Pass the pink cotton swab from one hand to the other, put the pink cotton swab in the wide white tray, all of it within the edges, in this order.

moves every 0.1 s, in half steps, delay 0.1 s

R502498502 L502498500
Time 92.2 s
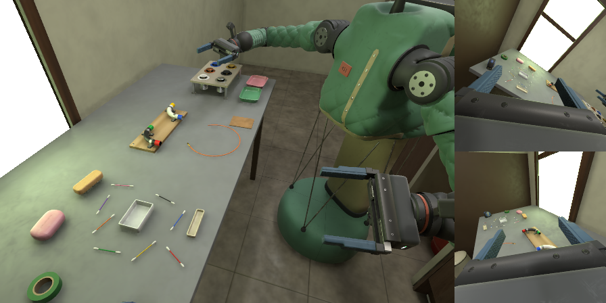C539 R484588511429507430430485569110e567609664 L540584321402507521517465592110e688661329

Re496490501
Re493472503
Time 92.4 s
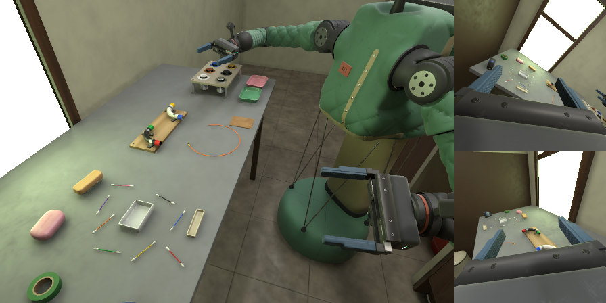C539 R484589511429507430429485569110e567609664 L540584321402507520517465592110e688661328

Re492456506
Re492452506
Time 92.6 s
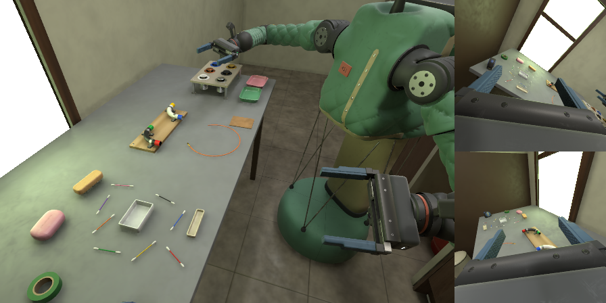C539 R484588511429507430429485569110e567606665 L540584321402507521517465592110e688661329

Re493456505
Re493462503
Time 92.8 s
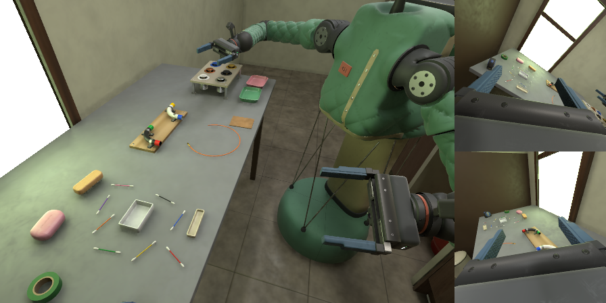C539 R484588511429507430430485569110e567601666 L540584321402507521517465592110e688661328

Re493462503
Re495464505
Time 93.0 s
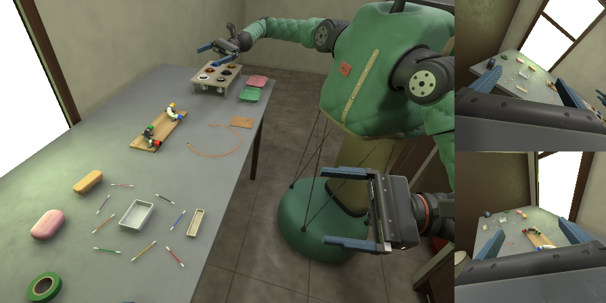C539 R484589511429507430430485569110e566596667 L540584321402507521517465592110e688661329

Re495470503
Re494476499
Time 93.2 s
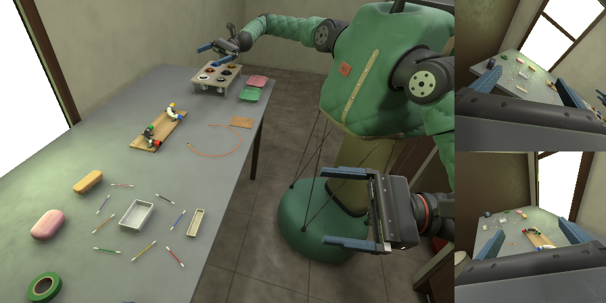C539 R484589511429507430429485569110e566591667 L540584321402507521517465592110e688661328

Re496482501
Re495488497
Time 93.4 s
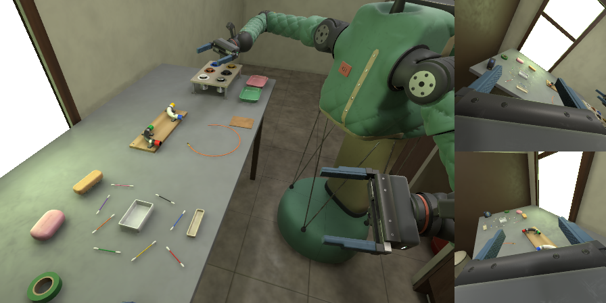C539 R484588511429507430430485569110e566588668 L540584321402507521517465592110e688661328

Re496492499
Re496494499
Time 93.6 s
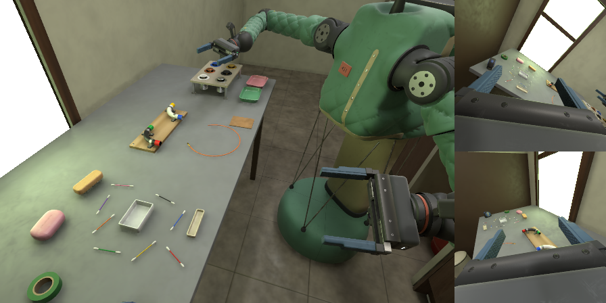C539 R484589511429507430430485569110e566586668 L540584321402507521517465592110e688661328

Re495496497
hold
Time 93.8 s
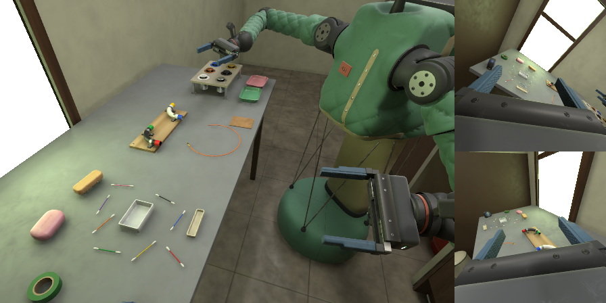C539 R484589511429507430429485569110e565584668 L540584321402507521517465592110e688661329

Re495498497
hold
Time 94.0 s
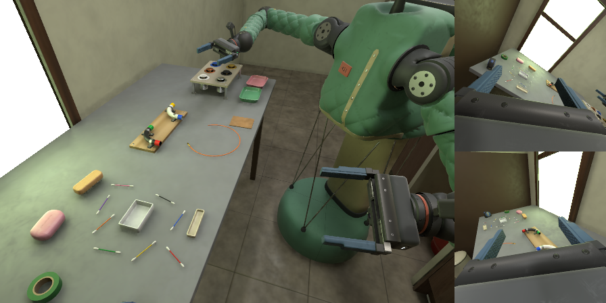C539 R484589511429507430429485569110e565583668 L540584321402507521517465592110e688661328

Re494496499
hold
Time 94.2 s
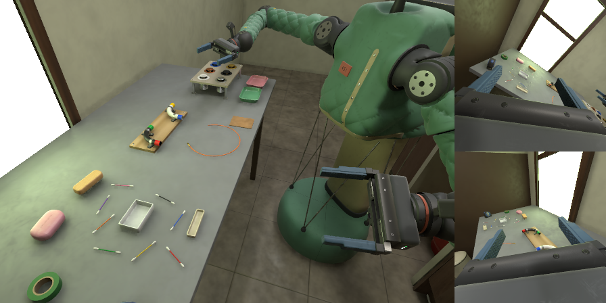C539 R484589511429507430429485569110e565582668 L540584321402507521517465592110e688661329

hold
Re494502499
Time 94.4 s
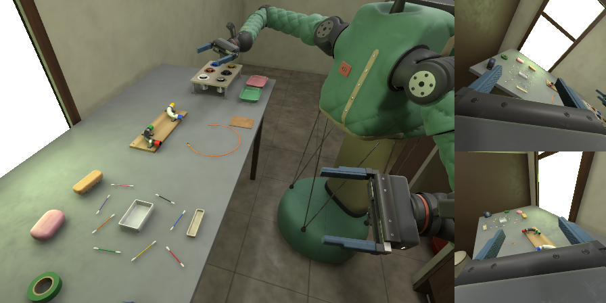C539 R484588511429507430430485569110e565581668 L540584321402507521517465592110e688661328

hold
R502496500e492498498
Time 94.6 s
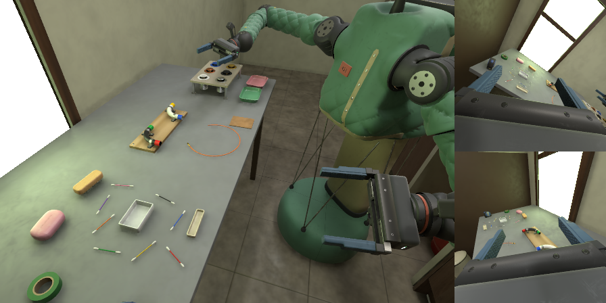C539 R484589511429507430430485569110e565580668 L540584321402507521517465592110e688661328

Re491500496
hold
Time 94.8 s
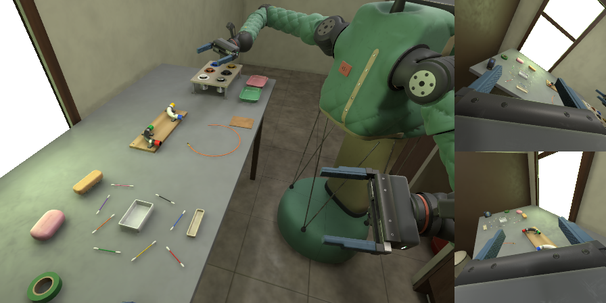C539 R484588511429507430430485569110e565580668 L540584321402507521517465592110e688661329

hold
hold
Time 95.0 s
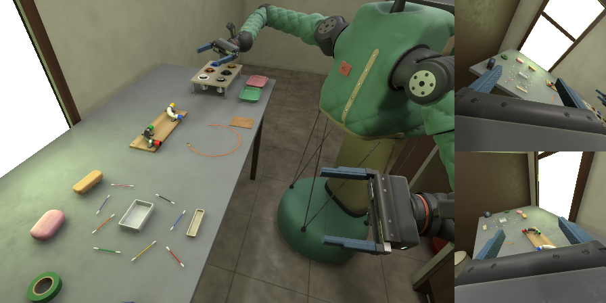C539 R484589511429507430430485569110e565579668 L540584321402507521517465592110e688661329

Re495496497 Le497500497
hold
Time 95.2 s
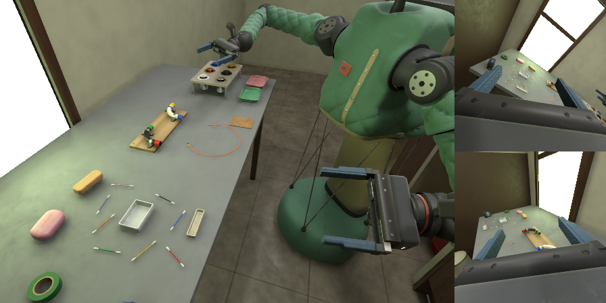C539 R484589511429507430430485569110e565579668 L540584321402507521517465592110e688661329

hold
hold
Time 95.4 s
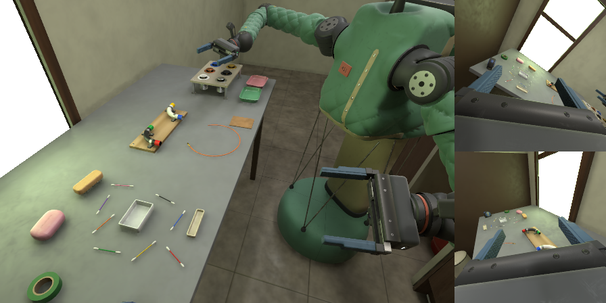C539 R484588511429507430430485569110e565579668 L540584321402507521517465592110e688661329

hold
hold
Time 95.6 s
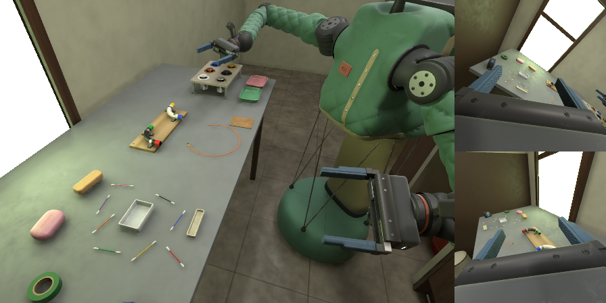C539 R484588511429507430429485569110e565578668 L540584321402507521517465592110e688661329

Re495496497 Le497498497
hold
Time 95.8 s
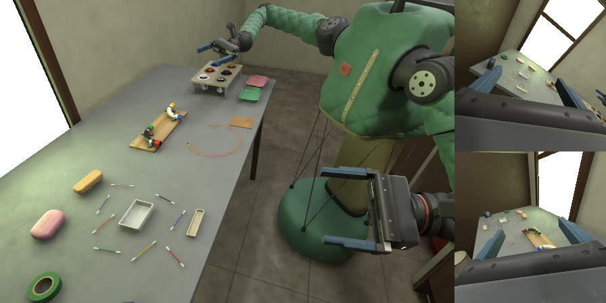C539 R484589511429507430429485569110e565578668 L540584321402507521517465592110e688661329

hold
hold
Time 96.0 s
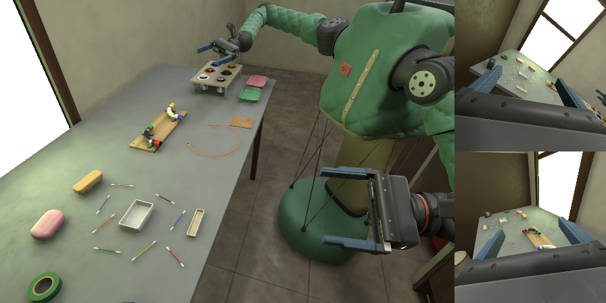C539 R484588511429507430429485569110e565578668 L540584321402507521517465592110e688661328

hold
hold
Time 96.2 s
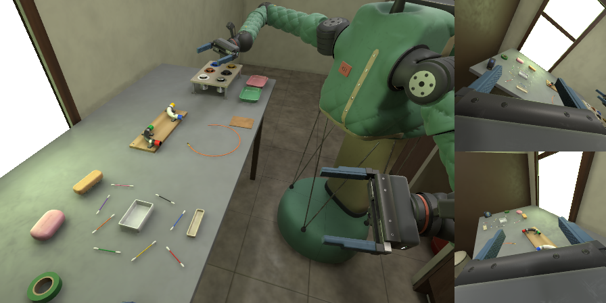C539 R484588511429507430429485569110e565577668 L540584321402507521517465592110e688661328

Re495494497 Le498498498
hold
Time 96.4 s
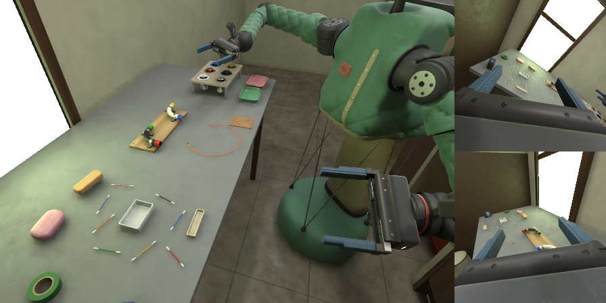C539 R484589511429507430429485569110e565578668 L540584321402507521517465592110e688661328

hold
hold
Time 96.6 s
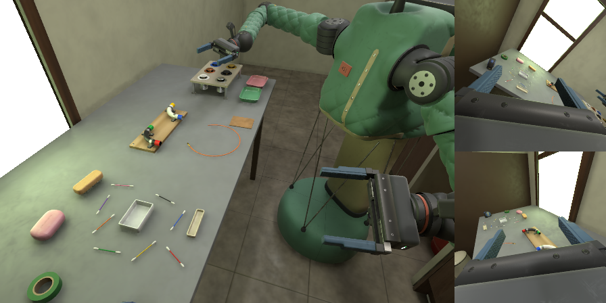C539 R484588511429507430429485569110e565577668 L540584321402507521517465592110e689661328

hold
hold
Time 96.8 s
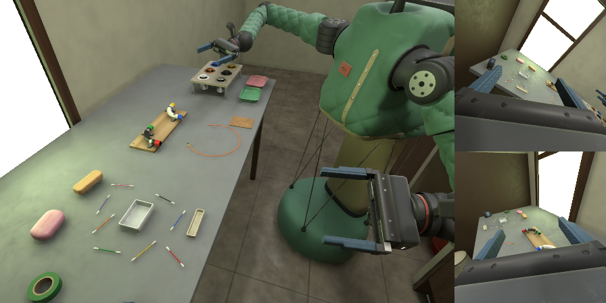C539 R484589511429507430429485569110e565577668 L540584321402507521517465592110e689661328

Re492496498
hold
hold
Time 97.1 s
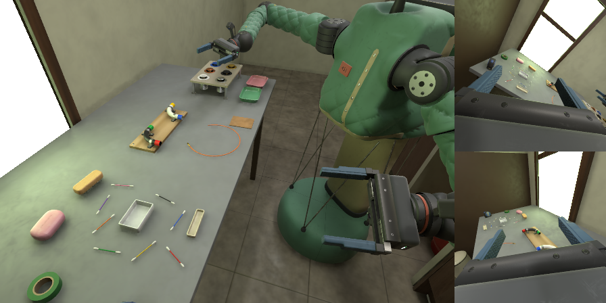C539 R484589511429507430429485569110e565576668 L540584321402507521517465592110e689660329

hold
hold
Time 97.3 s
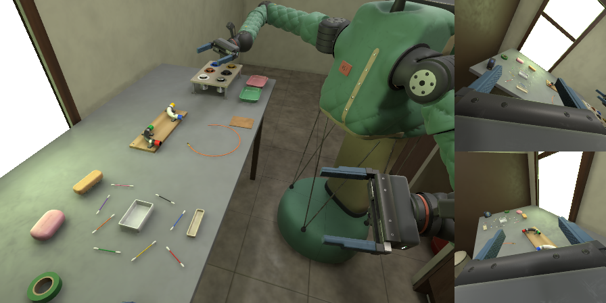C539 R484589511429507430430485569110e565576668 L540584321402507521517465592110e689660329

L485502513497500497500
L463508526495500493500
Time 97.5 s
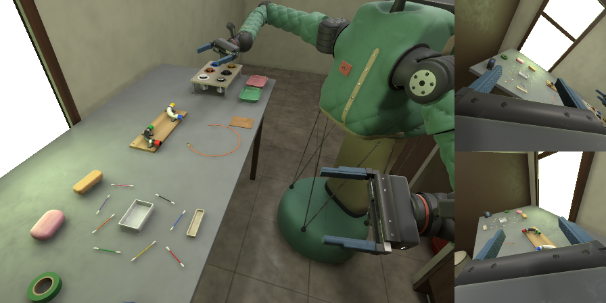C539 R484589511429507430430485569110e565576668 L540584321402507521517465592110e689660329

L439514542494502488500
L422520552493502486500
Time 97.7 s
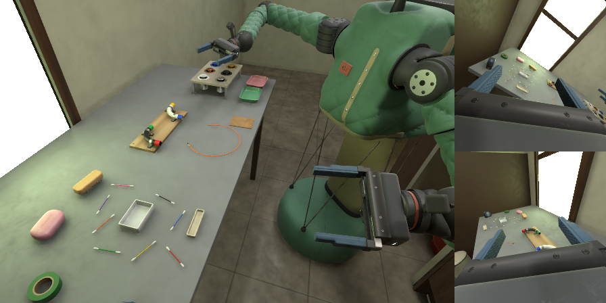C539 R484588511429507430430485569110e565576668 L536585323403510520516466593110e687658326

L413524558491502484500
L413524558491500486500
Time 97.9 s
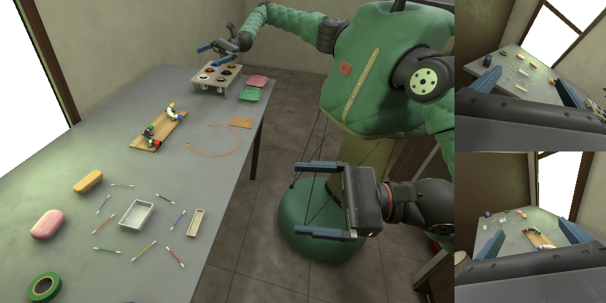C539 R484589511429507430430485569110e565576668 L528588329403515521515468593110e682653322

L415524557491500486500e409480475
L415526559491502486500e396492487
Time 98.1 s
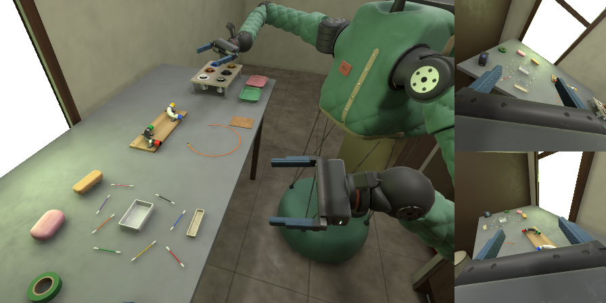C539 R484589511429507430430485569110e565576668 L519590335404521520514470594110e675649318

L413526558491502484500e388498495
L413526556491502486500
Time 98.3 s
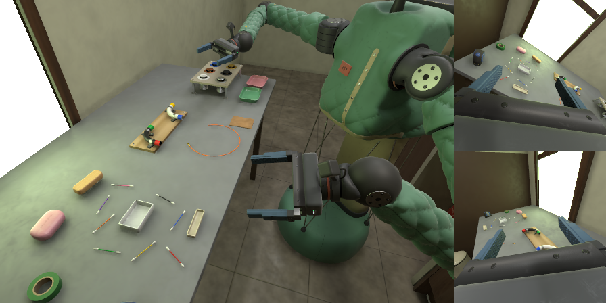C539 R484589511429507430430485569110e565576668 L509594341406527520513473595110e665648316

L413526558491502486500
L415528557491502486500
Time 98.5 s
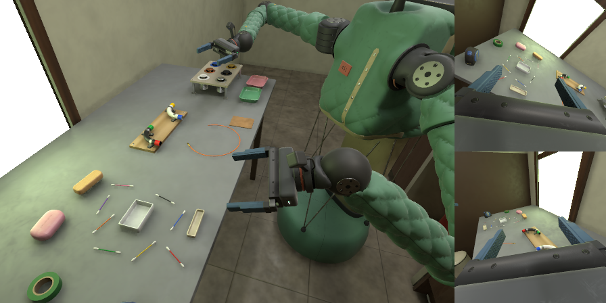C539 R484589511429507430430485569110e565576668 L500597347408533520512475596110e654648317

L415528557493500484500
L413530558493500484500
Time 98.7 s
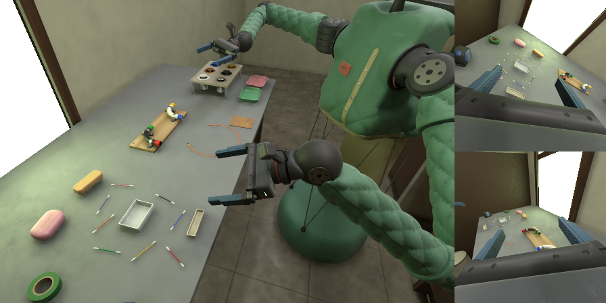C539 R484589511429507430430485569110e565576668 L491600353410538519511478597110e643649318

L415530557491502486500
L416532553491502486460
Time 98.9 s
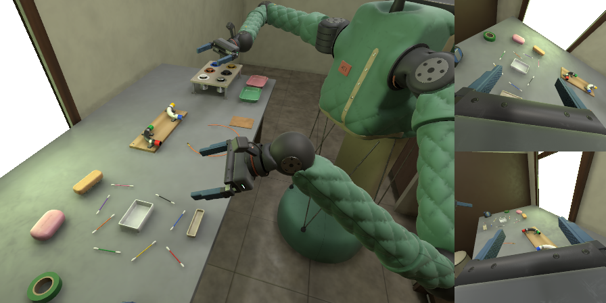C539 R484589511429507430430485569110e565576668 L481604359412544518510480597110e630649321

R504496499 L416532553493502486460
L418534553493500486460
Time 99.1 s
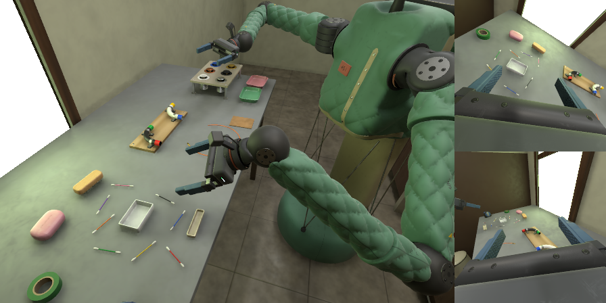C539 R484589511429507430430485569110e565576668 L472607365415549517510483598107e620649325

L418538553491500486460
L421538550491500486460
